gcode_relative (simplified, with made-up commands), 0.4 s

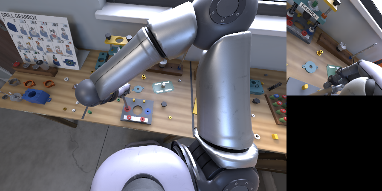R 342 61 189, 0 0 -100, 76 -65 0, 2, tips 10 32 104, 21 46 105, 5 46 104, -9 35 48. Base. Head -6 63. Camera 111 -6 617, 45 -5 -89, -10 -99 0

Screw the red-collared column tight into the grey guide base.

G91 G1 X0.0 Y-0.2 Z-0.8 A-0.2 B-0.1 C-49.2 S0.0
M100 (thumb) 1.1 -0.3 -0.9
M100 (ring) 0.0 1.0 -1.1
